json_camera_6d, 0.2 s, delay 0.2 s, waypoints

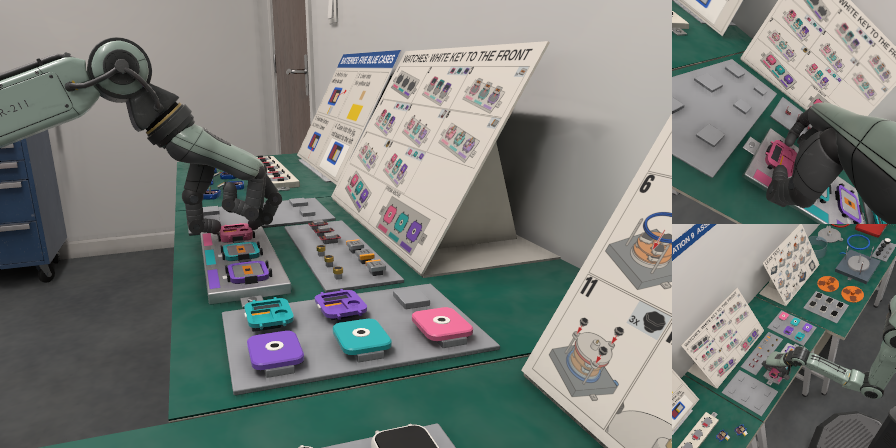R -144 13 785, 4 96 29, 96 -11 24, 23, tips 23 27 129, 23 84 131, 8 54 76, -14 52 68. Camera 1050, -3 -96 -28
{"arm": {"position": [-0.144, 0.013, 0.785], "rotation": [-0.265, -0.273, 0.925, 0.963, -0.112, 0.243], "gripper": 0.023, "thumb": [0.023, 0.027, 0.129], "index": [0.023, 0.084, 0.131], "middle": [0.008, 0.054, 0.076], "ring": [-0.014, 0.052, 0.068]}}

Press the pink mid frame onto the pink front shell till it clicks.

{"arm": {"position": [-0.143, 0.009, 0.783], "rotation": [-0.265, -0.268, 0.926, 0.964, -0.105, 0.245], "gripper": 0.025, "thumb": [0.023, 0.026, 0.129], "index": [0.023, 0.084, 0.131], "middle": [0.008, 0.053, 0.076], "ring": [-0.014, 0.052, 0.068]}}
